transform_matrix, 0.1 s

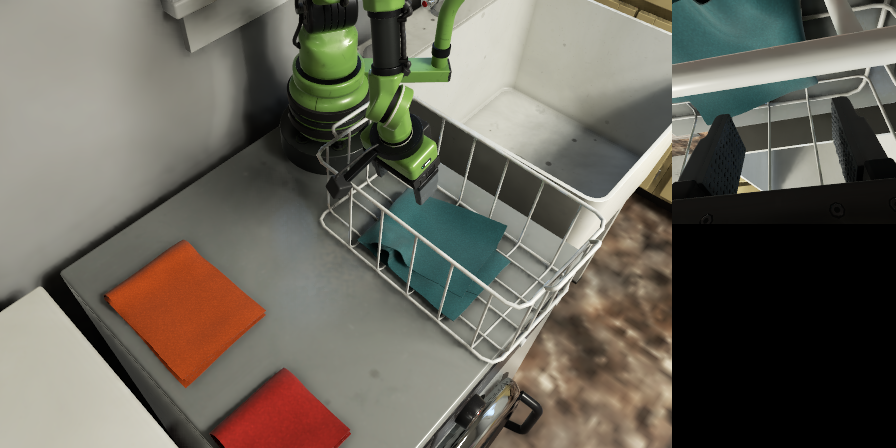R 207 111 122, -20 22 -95, -72 -69 0, 67. Camera 787 1 752, -62 1 -79, 2 100 0
matrix: 0.658 -0.725 -0.204 0.207 -0.691 -0.689 0.218 0.111 -0.299 -0.003 -0.954 0.122; gripper: 0.067

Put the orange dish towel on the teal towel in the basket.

matrix: 0.671 -0.700 -0.245 0.226 -0.668 -0.714 0.211 0.077 -0.322 0.022 -0.946 0.174
